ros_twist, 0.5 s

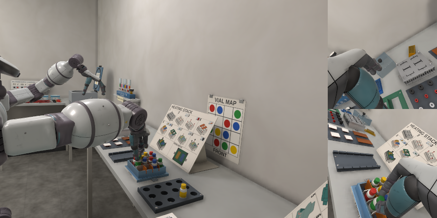R 693 -454 96, 6 9 -99, 77 63 11, 4, tips 21 39 153, 25 72 155, 9 56 79. L 715 338 288, 0 0 -100, -100 0 0, 119, tips 22 14 152, 30 -130 154, 6 -130 154. Base. Camera 268 -1270 458, 55 82 -16, 84 -55 5

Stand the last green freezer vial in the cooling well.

right_twist: {linear: {x: 0.000, y: 0.000, z: -0.023}, angular: {x: 0.00, y: 0.00, z: 0.00}}
right_gripper: {position: 0.000}
right_thumb: {thumb_x: -0.003, thumb_y: -0.021, thumb_z: 0.005}
right_index: {index_x: -0.003, index_y: 0.019, index_z: 0.005}
right_middle: {middle_x: 0.000, middle_y: 0.000, middle_z: 0.000}
left_twist: {linear: {x: 0.000, y: 0.000, z: 0.000}, angular: {x: 0.00, y: 0.00, z: 0.00}}
left_gripper: {position: 0.119}
left_thumb: {thumb_x: 0.000, thumb_y: 0.000, thumb_z: 0.000}
left_index: {index_x: 0.000, index_y: 0.000, index_z: 0.000}
left_middle: {middle_x: 0.000, middle_y: 0.000, middle_z: 0.000}
cmd_vel: {linear: {x: 0.000, y: 0.000}, angular: {z: 0.000}}
